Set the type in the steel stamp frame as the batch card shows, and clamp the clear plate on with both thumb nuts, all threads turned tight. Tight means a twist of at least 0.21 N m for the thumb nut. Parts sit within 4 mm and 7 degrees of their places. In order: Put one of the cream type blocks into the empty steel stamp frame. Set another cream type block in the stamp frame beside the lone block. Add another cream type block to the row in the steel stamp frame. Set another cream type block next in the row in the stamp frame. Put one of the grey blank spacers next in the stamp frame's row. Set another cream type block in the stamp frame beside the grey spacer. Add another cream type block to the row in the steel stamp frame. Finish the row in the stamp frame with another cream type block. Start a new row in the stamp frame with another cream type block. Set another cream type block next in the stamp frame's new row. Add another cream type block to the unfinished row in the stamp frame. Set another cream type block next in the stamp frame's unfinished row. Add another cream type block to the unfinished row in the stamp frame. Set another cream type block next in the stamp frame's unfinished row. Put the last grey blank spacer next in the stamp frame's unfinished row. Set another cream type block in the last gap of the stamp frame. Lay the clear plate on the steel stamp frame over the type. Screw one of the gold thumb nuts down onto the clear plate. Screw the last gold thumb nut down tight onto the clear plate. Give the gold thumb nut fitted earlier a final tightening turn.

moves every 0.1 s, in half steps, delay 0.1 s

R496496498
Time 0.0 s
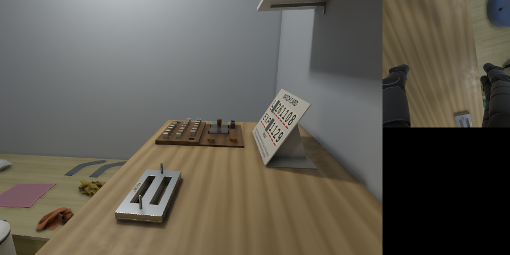C516 R460532254500600500411500547152t500408677i515590678m485590678e412421160

Rt500498499i500503499m500503499
Rt500490494i500510495m500510495
Rt500480487i500520488m500520488
Rt500476482i500524484m500524484
Rt500480484i500520486m500520486
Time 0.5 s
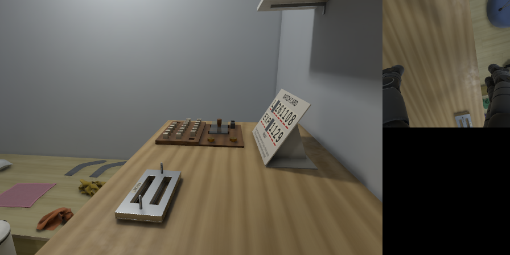C516 R459532254500600500411500547152t500391666i515607669m485607669e412421160

hold
Rt500496496
hold
Rt500502502i500499501
Rt500508508i500495505
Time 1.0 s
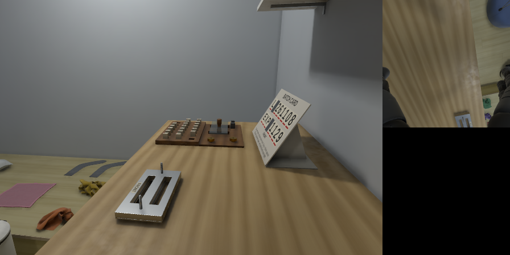C516 R460532254500600500411500547152t500381656i515618660m485618660e412421160

Rt500513511i500486509
Rt500516512i500486509
Rt500517511i500486508
Rt500518510i500485507
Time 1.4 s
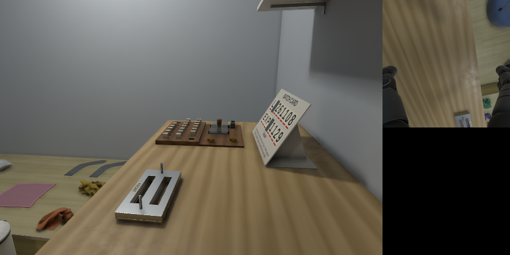C516 R460532254500600500411500547152t500394668i515606669m485618660e412421160

Rt500518510i500485507
Rt500519508i500485506
Rt500519508i500485506
Rt500519507i500485505
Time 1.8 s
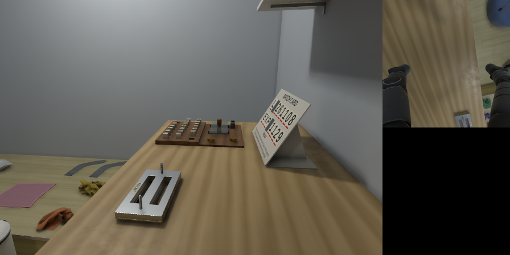C516 R460532254500600500411500547152t500416679i515589677m485618660e412421160

Rt500518505i500484504
Rt500512503i500484503
Ri500484503
Rt500506501i500484502
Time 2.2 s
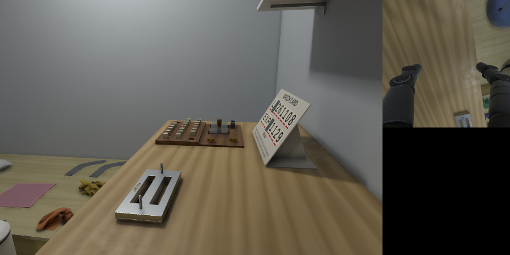C516 R460532254500600500411500547136t500436685i515570682m485618660e412421160

Rt500506501i500484502
Rt500507501i500484501
R494492498t500506500i500484500
Rt500505500i500484500
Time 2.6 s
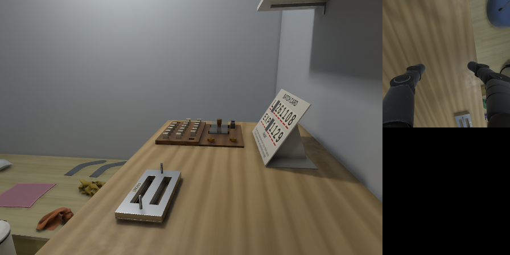C516 R459532254500600500411500547120t500442687i515552684m485618660e412421160

Rt500504500i500484499
Rt500505499i500485498
Ri500488498
Rt500505499i500491497
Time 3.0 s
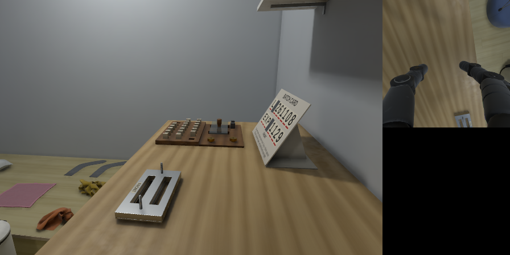C516 R459531254500600500411500547105t500448686i515533682m485618660e412421159

Rt500506499i500493497 B502500500
Rt500507499i500494497 B506499501
Rt500507499i500495498 B510497503
Rt500507499 B515496504
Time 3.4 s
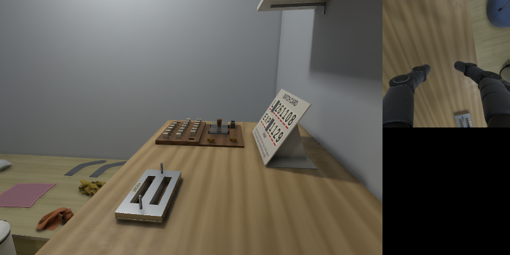C516 R460531255500600500411500546094t500455685i515525679m485618660e414421162

Rt500507498 B521495505
Rt500506498 B526494507
Rt500506498 B530493508
Rt500507497 B534493509
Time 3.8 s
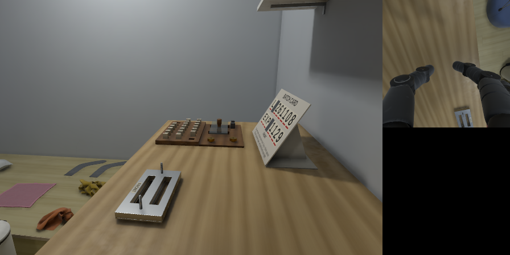C516 R466531267500600500411500545085t500463683i515523678m485618660e422420174

Rt500507497 B538492510
Rt500507497 B541491511
Rt500507497 B545490512
Rt500505497 B549489513
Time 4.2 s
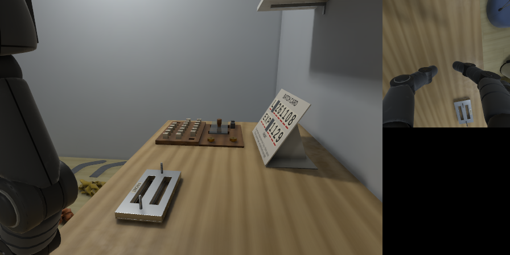C516 R475531287500600500409500542076t500471679i515523678m485618660e434421194

B553488513
B555488514
B557488515
B558487515
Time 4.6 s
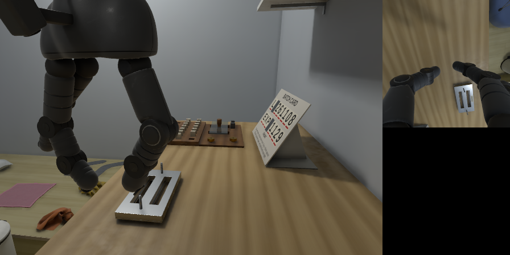C516 R487532315500600500408500538072t500476677i515523678m485618660e450421221

B560486516
R496496498 B561486516
B562487516
B563487516
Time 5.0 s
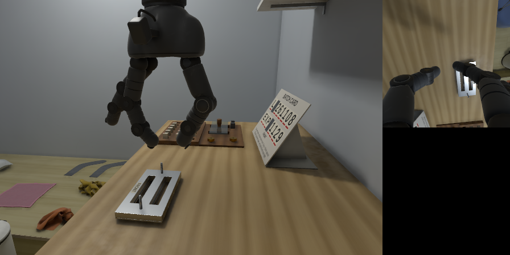C516 R499531347500600500406500534072t500476677i515523678m485618660e467421251

B562487517
B562486516
B561486516
B560487515
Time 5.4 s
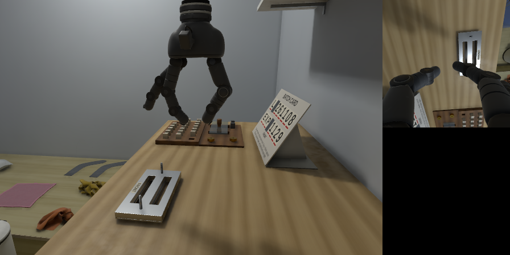C516 R510531381500600500404500530072t500476677i515523678m485618660e482421283

B557488515
B556488515
B554488514
B550489513
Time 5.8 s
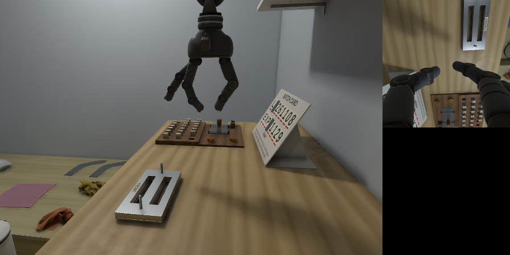C516 R518531413500600500403500525072t500476677i515523678m485618660e495421313

B547490512
B544490512
B541491511
B536492509
